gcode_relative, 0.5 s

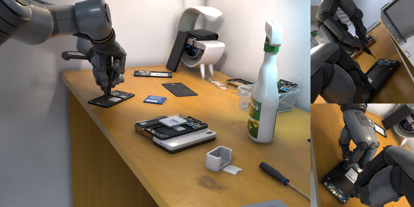R 511 -114 71, 1 -1 -100, 80 60 0, 0, tips 21 41 122, 24 52 123, 6 56 124, -14 43 56. L 547 -54 16, 0 -47 -88, 1 88 -47, 0, tips 23 -44 81, 23 -40 120, 6 -44 75, -13 -40 67. Base. Camera 20 -1060 377, 54 78 -32, 83 -56 4

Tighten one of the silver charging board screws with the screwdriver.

T1 G91 G1 X-5.1 Y-0.8 Z0.3 A-0.5 B0.4 C53.3 S0.0
T2 G91 G1 X0.0 Y0.1 Z-1.0
T2 M100 (index) -0.1 1.9 -0.7
